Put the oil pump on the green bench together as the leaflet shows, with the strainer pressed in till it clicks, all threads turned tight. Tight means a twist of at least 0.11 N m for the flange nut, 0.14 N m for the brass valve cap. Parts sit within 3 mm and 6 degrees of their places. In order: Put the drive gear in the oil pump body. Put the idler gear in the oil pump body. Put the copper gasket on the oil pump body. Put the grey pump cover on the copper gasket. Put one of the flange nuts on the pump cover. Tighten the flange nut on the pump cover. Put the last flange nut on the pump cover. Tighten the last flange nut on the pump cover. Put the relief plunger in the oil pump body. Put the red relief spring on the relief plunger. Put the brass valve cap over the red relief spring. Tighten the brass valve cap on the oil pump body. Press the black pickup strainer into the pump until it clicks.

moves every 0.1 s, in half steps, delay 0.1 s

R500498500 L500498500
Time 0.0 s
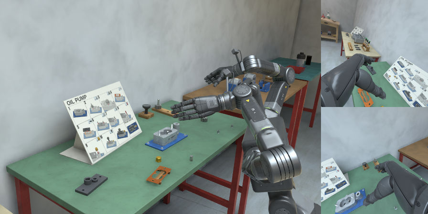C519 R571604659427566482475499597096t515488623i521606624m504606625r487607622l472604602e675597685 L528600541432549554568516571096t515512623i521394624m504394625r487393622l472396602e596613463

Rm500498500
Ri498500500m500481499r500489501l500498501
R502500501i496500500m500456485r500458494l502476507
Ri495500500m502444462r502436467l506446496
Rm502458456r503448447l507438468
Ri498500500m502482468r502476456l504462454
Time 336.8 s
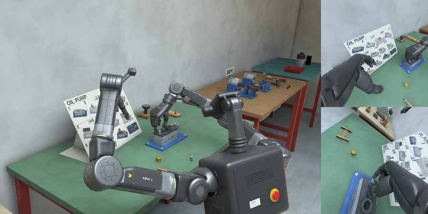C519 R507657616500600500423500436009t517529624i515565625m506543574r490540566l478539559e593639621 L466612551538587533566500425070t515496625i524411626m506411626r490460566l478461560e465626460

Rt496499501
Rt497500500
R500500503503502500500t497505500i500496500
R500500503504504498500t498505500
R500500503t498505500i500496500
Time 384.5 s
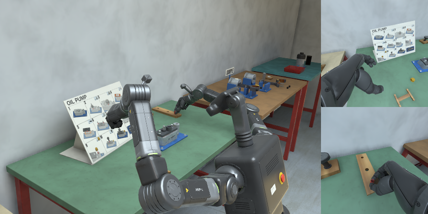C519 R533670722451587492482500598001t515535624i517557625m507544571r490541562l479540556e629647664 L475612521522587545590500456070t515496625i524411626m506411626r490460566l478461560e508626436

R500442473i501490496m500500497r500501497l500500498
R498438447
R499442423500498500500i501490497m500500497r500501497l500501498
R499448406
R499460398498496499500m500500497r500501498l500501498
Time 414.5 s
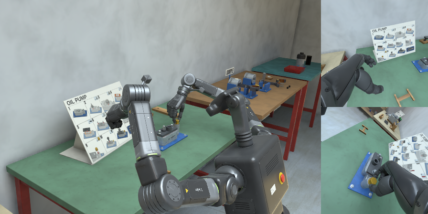C519 R530655647501600500430501429008t515531624i515565625m507543573r490540565l479539559e613634660 L475612520522587545590500456070t515496625i524411626m506411626r490460566l478461560e508626436

R504498501500612503500t502514496i502483495m500500497r500500497e566478498
R504498501499608502500m500500497r500500497l501501497
R504498501499608502500i502484495m500500497r500500497e525458486
R503498502500608500500m500500497r500500497l500500498
R503498502503610500500t501513496m500500497r500500497l500500498
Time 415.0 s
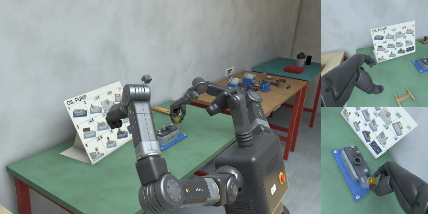C519 R530655647501600499402501518007t515532624i515564625m507543568r490540561l479540555e628628660 L475612520522587545590500456070t515496625i524411626m506411626r490460566l478461560e508626436

R503498502503612500500
R504498501502612501500m500500497r500501498l500501498e440440467
R504498501500612500500
R503498502500612500500e416446455
R503498502500612500500m500501498r499501499l500501499
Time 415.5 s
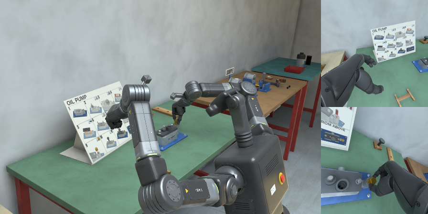C519 R530656647500600499462501592007t516531624i516563625m507544564r490541558l479541552e617614653 L474612520522587545590500456070t515496625i524411626m506411626r490460566l478461560e508626436

R504498501501614498500
R504498501501610498500e413472446
R504498501501576498500m500501500r500501499e445472453
hold
R504498501500506500500
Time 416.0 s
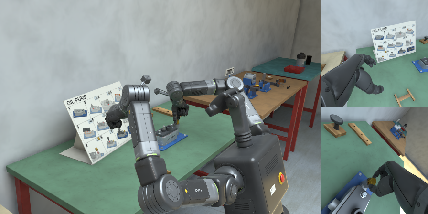C519 R530655647500600500544500590008t516530624i516562625m507545563r490542557l478541551e597606640 L474613520522587545590499456070t515496625i524411626m506411626r490460566l478461560e508626436

R504498501
Rt500513496i501489496r500501499
Rt500505499i501495499
R504498501500496500500t500499500i500501500r500499500
R504496501499490502500t500499500r500499500
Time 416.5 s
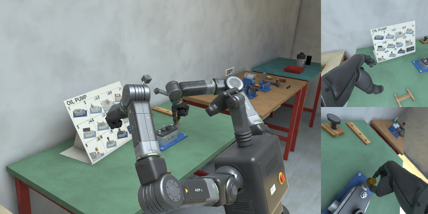C519 R530655647500600500545500590010t516529624i516563625m507545563r490543556l478541551e596605640 L475612520522587545590500456070t515496625i524411626m506411626r490460566l478461560e508626436

R504496501499482502500t500499500i500502500
R502494501500452500500t500498500i500502500
R502494501500414500500t500496500i500504500e564506531
R503494502499392502500
R503494500499386502500t500498500i500503500m500499504r500499504l501498502
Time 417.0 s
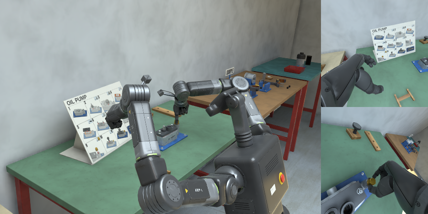C519 R530655647500600500502500600015t515525624i516566625m507545563r490542556l478541551e604606644 L474612520522587545590500456070t515496625i524411626m506411626r490460566l478461560e508626436

R503498500500386500500i500502500m500498507r500499503l500498505e580564557
R502500501500386500500m500498507r500499507l500498505
R502500501499388502500m499500506
R503496500499388502500i499501500m499500505r500500503
R503496500499390502500m500500502r500500502l501500502e535552523
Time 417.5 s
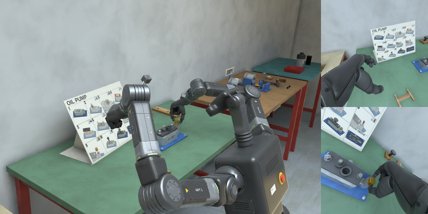C519 R530655647502600500416501554017t515524624i516569625m506543571r490540563l478539556e623620656 L475612521522587545590500456070t515496625i524411626m506411626r490460566l478461560e508626436

R500498500498392503500m500500502r500500502
R500498500498392503500e482554519
R500500500499392502500r500500502l500500502
R500500500500392500500
R500498500500388500500e424514497
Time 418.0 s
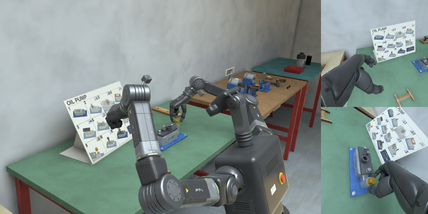C519 R530655647501600500408501461017t515524624i515570625m506543574r490540566l479539559e624633661 L475612521522587545590500456070t515496625i524411626m506411626r490460566l478461560e508626436

R501502498500388500500
R501504498499388502500e401498481
R501504498498414499500
R501500498500458500500
hold
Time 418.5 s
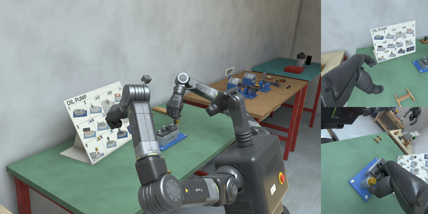C519 R529655647500600500471500404017t515524624i515570625m506543574r490540566l479539560e603635658 L474613521522587545590499456070t515496625i524411626m506411626r490460566l478461560e508626436

hold
hold
hold
Rt500503500i500497500
R502498501500502500500t499505500i500496500
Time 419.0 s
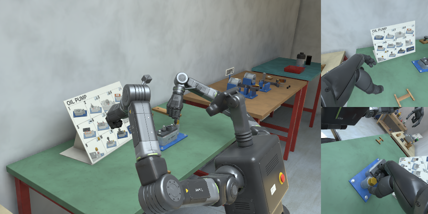C519 R529655647500600500472500404017t515524624i515570625m506543574r490540566l479539560e602635658 L475612520522587545590500456070t515496625i524411626m506411626r490460566l478461560e508626436

R502498501500504500500i500495500
Rt500504500i500495500
R503498500500504500500t500504500i500495500
R503498500500504500500t500504500i500499500
R503498500500508500500t500502500i500501500
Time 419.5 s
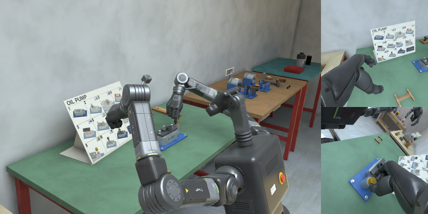C519 R529655647500600500469500405009t515530625i515565626m506543574r490540566l479539560e603635658 L475612520522587545590500456070t515496625i524411626m506411626r490460566l478461560e508626436

R503498500500518500500t501505498i501493498r500500499
R503498500500554500500t501510497i502486496m500500497r500500497l501500498e551494512
R504498501500590500500t502515495i503482495
R506498502500608500500i502485495m500500497r500500497l501500497
R505498503499612502500i502485495m500500497r500500497l501500497e584488506 Le500500503
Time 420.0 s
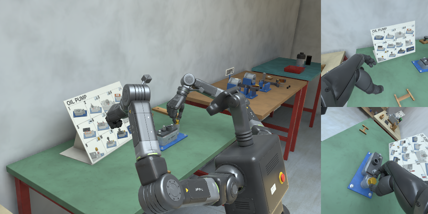C519 R529656647501600500430501429007t514531624i516563625m506543571r490540564l479539558e613634660 L475612520522587545590500456070t515496625i524411626m506411626r490460566l478461560e508626436

R503498502500610503500m500500497r500500497
R504498501500610503500m500500497r500500497l500500498
R504496501500606500500m500500497r500500497l500500498
R504498501500608500500e502454484
R503498500502610501500m500500497r500501497l500501498
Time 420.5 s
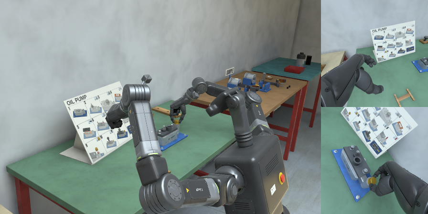C519 R530656647501600499402501517007t515532624i515564625m506544567r491540559l479539554e628629660 L475612520522587545590500456070t515496625i524411626m506411626r490460566l478461560e509626436

R503498500502612501500
R502498501500612500500m500500497e439440469
R502498501500612500500m500501498r499501499l500501499
R502496501500614500500
R502498501500614500500e408460454
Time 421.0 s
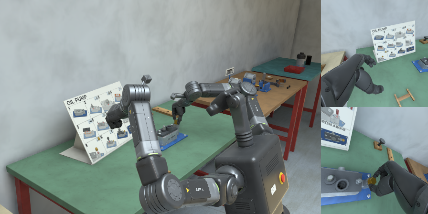C519 R530656647500600499461500592007t515531624i516563625m507544563r490541557l479540552e617615653 L475612520522587545590500456070t515496625i524411626m506411626r490460566l478461560e509626436

R503498500500614500500r500501499l500501499
R503498500501608498500e416466442
R503498500501576498500
R503496500500534500500
hold
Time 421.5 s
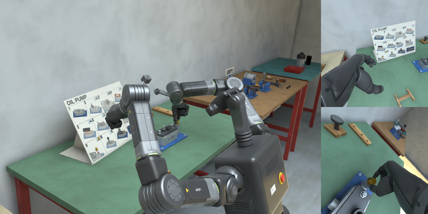C519 R530656647500600501543499590008t514530624i516562625m507545563r490542556l478542551e596606641 L474612520522587545590500456070t515496625i524411626m506411626r490460566l478461560e509626436

Rt504516495r500501500
Rt503513496i502489496
Rt501506499i501495499
R503498502500498500500t499500500i500501500r500499500
R503496502500492500500t499499500
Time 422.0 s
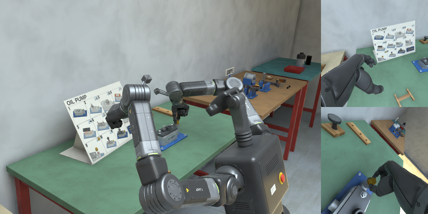C519 R530656647500600500544500590009t515530624i516563625m507545563r490543556l478542551e596607641 L475612520522587545590500456070t515496625i524411626m506411626r490460566l478461560e509626436

R502496501500482500500t500498500i500502500
R502494501500450500500t500498500i500502500e535496513
R504492501499416502500t500496500i500504500
R504492501499396502500m500499502r500500502l500499501
R504496501500390500500i500503500m500499504r500500503l500499503e587534547
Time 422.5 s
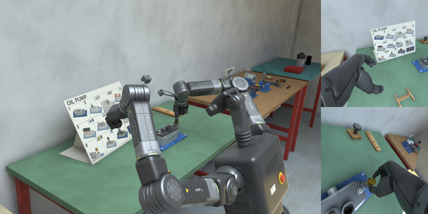C519 R530655647500600499502501600015t514525625i516566625m507545563r490542556l478542551e604606644 L474612520522587545590500456070t515496625i524411626m506411626r490460566l478461560e509626436

R502500501500388500500m500499507r500499503e580554550
R500498500499388502500i499502500m500500506r500499506l501498503
R502498501499388502500m500500506l501499505
R504498501499390502500t501500500m500500504r500499504
R503498500499392502500r500500502l500500503
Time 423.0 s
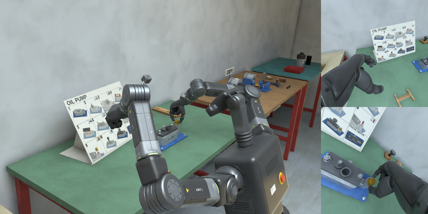C519 R530655647501600500416501555017t514524624i515570625m507543572r490541563l479539557e623620656 L475612521522587545590500456070t515496625i524411626m506411626r490460566l478461560e508626436

R500498500499394502500m500500502r500500502l500500502
R500498500499394502500e488538513
R500500500497394500500r500500502
R502500501499392502500
R501502498500390500500e431520500
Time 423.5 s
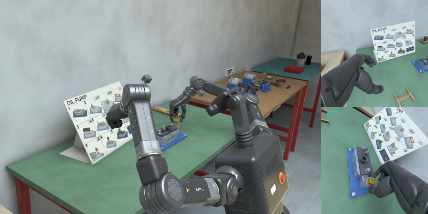C519 R530655647501600500407501463017t515524624i515570625m507543574r490540566l479539559e625632661 L475612521522587545590500456070t515496625i524411626m506411626r490460566l478461560e509626436

R501502498500390500500
R501502498500390500500e402500482
R501502498500416500500
R502500497500460500500
hold
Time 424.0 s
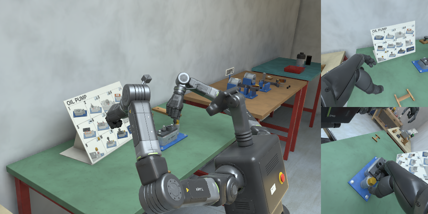C519 R529655647500600500467500406017t515524624i515570625m507543574r490540566l479539559e605634658 L474612520522587545590500456070t515496625i524411626m506411626r490460566l478461560e509626436

hold
Rt500501500
R502498501t500505500i500496500
R503496502e501494498
R503496502502502501500t500505500i500496500e503494500
Rt500505500i500496500e503498500
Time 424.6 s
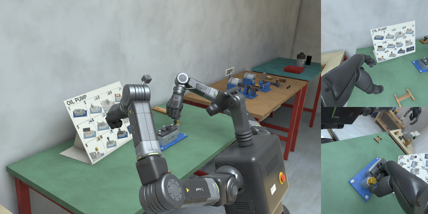C519 R529656647501600500468500405012t515527624i515567625m507543574r490540566l479539559e604634658 L475612520522587545590500456070t515496625i524411626m506411626r490460566l478461560e509626436

R503496500500504500500i501496500
R504498498500506500500t500504500i500501500
R503500500500510500500t500502499i500497499
R502500501500518500500t501508498i501491498m500500498r500500498l500500499
R503498500500548500500t501513496i502485496m500500497r500500497l501500497
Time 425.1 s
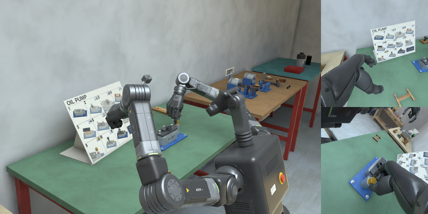C519 R529655647500600500463501407008t515531625i515566625m507543574r490540566l479539559e605634658 L475612520522587545590500456070t515496625i524411626m506411626r490460566l478461560e509626436

R503498500500580500500t501515495i502484495m500500497e574494513
R504498501499598502500t502516495m500500497r500500497
R503498502500602503500m500500497r500500497l500500498
R503498502502602501500m500500497l500500498e563482498
R502498501500602500500m500500497r500500497l500500498
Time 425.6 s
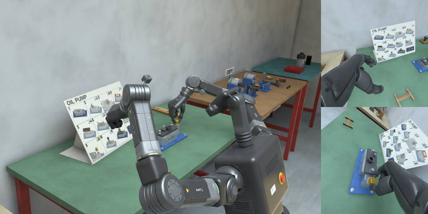C519 R530656647501600500413501450006t515533624i515564625m507543570r491540562l479539556e622632661 L475612520522587545590500456070t515496625i524411626m506411626r490460566l478461560e509626436

R502498501499600502500t501515495m500500497l501501498e531464488
R503498502500602503500m500500497r499500497l500501498
R503498502502602501500
R502498501500602500500m500500497r500501498l500501498e470446476
R502498501500602500500
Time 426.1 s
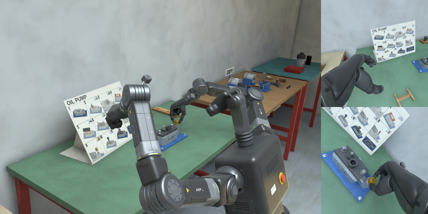C519 R530656647500600500407501538006t516532624i515564625m507543565r490540558l479540553e628623658 L475612520522587545590500456070t515496625i524411626m506411626r490460566l478461560e509626436

R503498502500602500500e435456474
R503498502500602500500t500516495m500501499r499501499l500501499
R503498502500596500500
R503498502501562498500
Ri502487496m500501500r500502499
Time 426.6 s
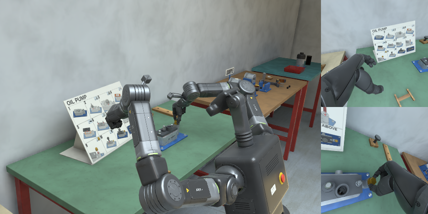C519 R530656647499600499471500596007t515531624i515563625m507544563r490542557l478542551e612612650 L474612520522587545590500456070t515496625i524411626m506411626r490460566l478461560e509626436

hold
hold
Rt501513496i502491497
R503498502500496500500t500504499i500497499r500499500
R503496502499488502500t500499500i500501500
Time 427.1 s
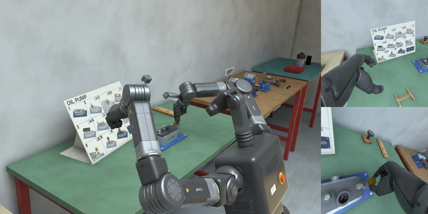C519 R530656647500600500482500598008t515531624i516562625m507545563r490543556l478542551e609611649 L475612520522587545590500456070t515496625i524411626m506411626r490460566l478461560e509626436

R503496502497478500500
R503494502498446499500t500499500i500502500
R503494500498414499500t500499499i500503500
R503496500500398500500t500495499i500505500m500499502r500500502l500499501
R503500500499394502500m500499505e560554530
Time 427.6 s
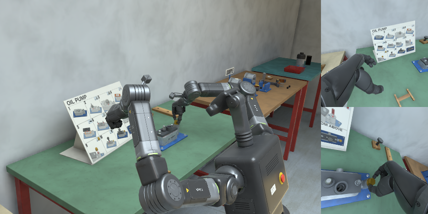C519 R530655648501600500448500586013t515527625i515565625m507545563r490542556l478542551e617616653 L475612520522587545590500456070t515496625i524411626m506411626r490460566l478461560e509626436

R503504500499392502500m499498507r500498506l501498505
R501502498499400502500t500499500i500502500m499499507r500499504l500499503
R502500501499436502500m499500506l501499506
R502498501499474502500i499501501m500500502r500500502l500499504
Rm500500502r500500502l501499504
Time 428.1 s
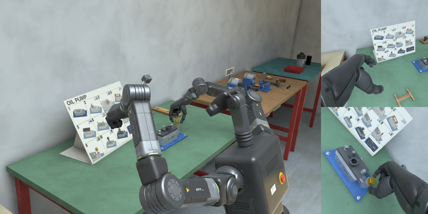C519 R530656648501600500402501519018t515523624i516570625m506543571r490541561l478540555e628628659 L475612521522587545590500456070t515496625i524411626m506411626r490460566l478461560e509626436

Rt500501500m500500502r500500502l500500502
Rt500502501i500497500r500499503
R501498498t500504501i500493500
Rt500504500
Rt500506500i500493500r500500501
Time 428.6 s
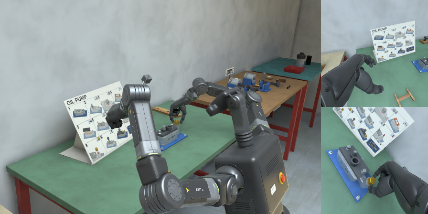C519 R530656648500600500401500517014t515525625i515567626m506543574r490540565l478539559e628628660 L475612521522587545590500456070t515496625i524411626m506411626r490460566l478461560e509626436

Rt500506500i501493500
Rt500505500i500498500
Rt500501500i501495499
Rt501517494i503479493m500500499r500500499l500500499
Rt504533485i507464482m500500497r500500497l501500497
Rt506543476i510455472
R503498500500502500500i510457473m500500497r500500497
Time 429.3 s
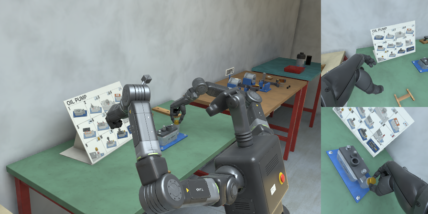C519 R529656648500600500401500517006t516531624i515562626m506543572r490540564l479539558e628628660 L475612521522587545590500456070t515496625i524411626m506411626r490460566l478461560e509626436

R503498500500504500500i510456473m500500497r500500497l501500498
R503498500500506500500m500500497l500500498
R503498500500512500500i510455472m500500497r500500497l500500498
R501498498500518500500t505541478m500500497r500500497l500500498e499484494
R500498500500524500500
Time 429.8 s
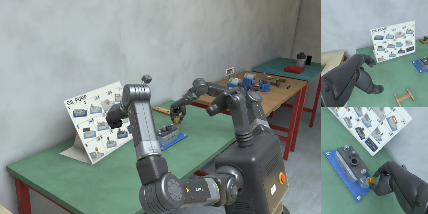C519 R530656648500600500403500524005t516533624i515563626m506544568r490540560l479539555e628628659 L475612521522587545590500456070t515496625i524411626m506411626r490460566l478461560e509626436

R500498500500526500500m500500497r500501498l500501498
R502498501500530500500
R502498501500534500500m500500497r499501498l500501498
R502498501500536500500
R502498501500536500500
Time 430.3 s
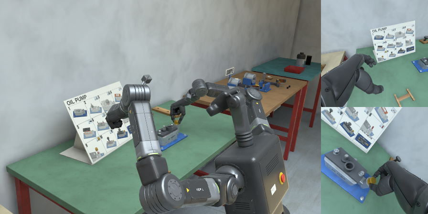C519 R530656647500600500412500548005t514533624i516562626m506544564r490541557l479541552e626624658 L475612520522587545590500456070t515496625i524411626m506411626r490460566l478461560e509626436

R502498501500536500500m500501499r500502499l500501499
R502498501500536500500
R503498502501536498500t509541478e479476488
R503496502501536498500t511541478m500501500r500501500
R503496502500536500500
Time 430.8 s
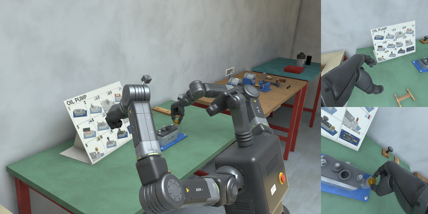C519 R529656647500600500432500573005t510533624i516562626m506545563r490542556l478542551e622620656 L474612520522587545590500456070t515496625i524411626m506411626r490460566l478461560e509626436

R505498503500534500500t513541477i509456473
R505496503500536500500
R505496503501536498500
R505496503501536498500t516541477e472480485
R505496503498536499500
